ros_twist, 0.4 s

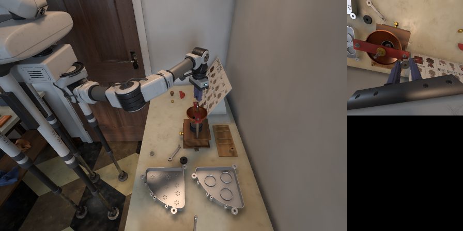R 811 67 251, 0 0 -100, -45 89 0, 24. Base. Camera 720 -667 786, -4 74 -67, 100 1 -5

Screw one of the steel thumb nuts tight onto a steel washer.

twist: {linear: {x: -0.013, y: -0.005, z: -0.015}, angular: {x: -0.02, y: 0.00, z: 0.17}}
gripper: {position: 0.001}
cmd_vel: {linear: {x: 0.000, y: 0.000}, angular: {z: 0.000}}
